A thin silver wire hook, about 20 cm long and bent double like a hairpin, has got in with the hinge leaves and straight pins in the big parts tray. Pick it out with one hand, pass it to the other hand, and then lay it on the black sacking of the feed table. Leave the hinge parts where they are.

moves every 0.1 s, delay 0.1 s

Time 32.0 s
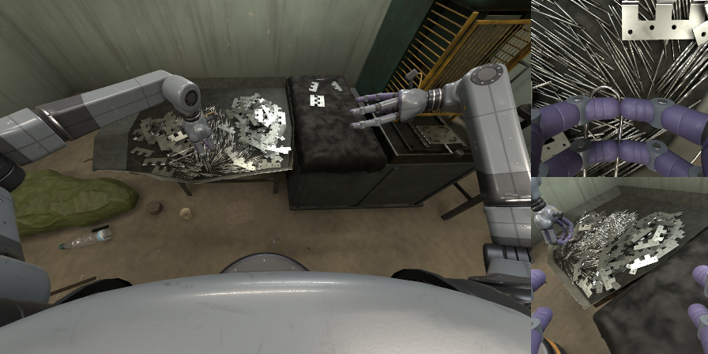C556 R583598385417544534549528583140t522420676i522579676m478579676r478421676e630599259 L436639380495600507559509420000t522508655i522491655m478491655r478508655e375558292

R494500498497504499500t500508499i500490499m500490499r500510499 L507478501500497496500r500497498
R493500497497505499500t500505500i500489500m500489500r500511500 L511473502500496496500e501492502
R492500496496506499500t500505500i500489500m500489500r500511500 L516471503499496495500e504490506
R491501496495506499500t500506500i500488500m500488500r500512500 L521473504499496495500
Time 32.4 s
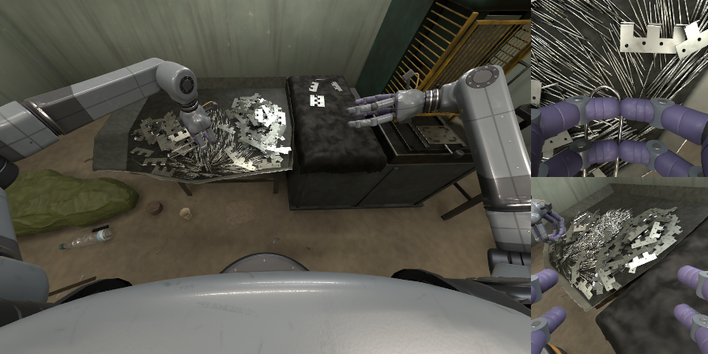C556 R580598384421547538555531577118t522429676i522566676m478566676r478434676e631599256 L441628381502600507564504423000t522508655i522491655m478491655r478508655e376554292

R489501496495507499500t500508500i500489500m500489500r500511500 L524475504500495495500
R489500496495507499500t500508500i500489500m500489500r500511500 L528477505500495494500
R489501495495507500500t500508500i500488500m500488500r500512500 L530480505500495494500
R489501496495507500500t500509500i500488497m500488497r500512497 L531483506500496494500
